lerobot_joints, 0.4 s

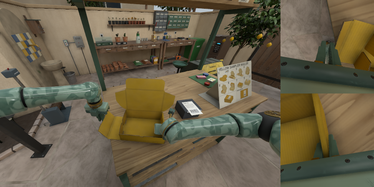R joints 84 35 -102 122 65 -101 131, 479 -129 25, 55 -5 -83, -9 -100 0, 9. L joints 101 42 -105 94 116 -91 75, 524 230 58, 0 2 -100, -8 -100 -2, 9. Torso joints 283. Base. Head 0 37. Camera 172 1 513, 80 0 -60, 0 -100 0
{"right_j1.pos": 83.7, "right_j2.pos": 35.3, "right_j3.pos": -102.1, "right_j4.pos": 121.7, "right_j5.pos": 65.3, "right_j6.pos": -101.3, "right_j7.pos": 131.4, "right_grip.pos": 8, "left_j1.pos": 100.7, "left_j2.pos": 41.8, "left_j3.pos": -105.4, "left_j4.pos": 94.3, "left_j5.pos": 115.8, "left_j6.pos": -90.6, "left_j7.pos": 74.7, "left_grip.pos": 9, "t1.pos": 283.5, "forward.pos": 0.0, "left.pos": 0.0, "turn_left.pos": 0.0, "pan.pos": 0.0, "tilt.pos": 37.1}

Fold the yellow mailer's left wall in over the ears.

{"right_j1.pos": 82.9, "right_j2.pos": 34.9, "right_j3.pos": -102.6, "right_j4.pos": 120.6, "right_j5.pos": 63.5, "right_j6.pos": -100.5, "right_j7.pos": 131.2, "right_grip.pos": 7, "left_j1.pos": 106.7, "left_j2.pos": 32.9, "left_j3.pos": -104.9, "left_j4.pos": 94.7, "left_j5.pos": 123.1, "left_j6.pos": -95.1, "left_j7.pos": 84.6, "left_grip.pos": 36, "t1.pos": 282.6, "forward.pos": 0.0, "left.pos": -0.1, "turn_left.pos": 0.0, "pan.pos": 0.1, "tilt.pos": 37.1}
